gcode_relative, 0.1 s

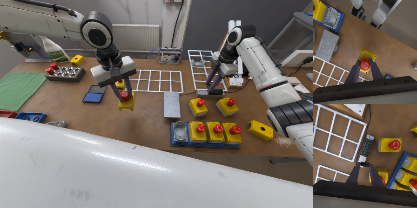R 594 -188 108, 1 0 -100, -93 -37 -1, 35. L 378 208 172, -1 0 -100, -71 70 1, 35. Base. Head 13 57. Camera 138 15 545, 53 12 -84, 22 -98 0

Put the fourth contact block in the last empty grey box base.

T1 G91 G1 X-13.5 Y6.2 Z4.5 A0.2 B-0.1 C8.6 S25.4
T2 G91 G1 X0.0 Y0.0 Z0.0 A0.0 B0.0 C0.0 S25.2
